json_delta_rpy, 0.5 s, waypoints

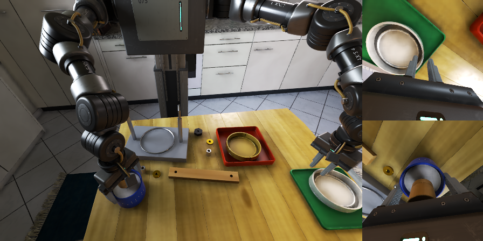R 623 -94 829, 0 1 -100, 87 -49 0, 99. L 549 554 816, 0 0 -100, -90 -43 0, 26. Base. Camera 871 103 1324, -75 -4 -66, -3 100 -3

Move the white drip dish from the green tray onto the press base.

{"right": {"position": {"x": 0.1, "y": -0.1, "z": 0.0}, "grip": 0.80}, "left": {"position": {"x": -0.2, "y": -0.1, "z": -17.7}, "rotation": {"roll": 0.0, "pitch": -0.1, "yaw": -0.1}}}
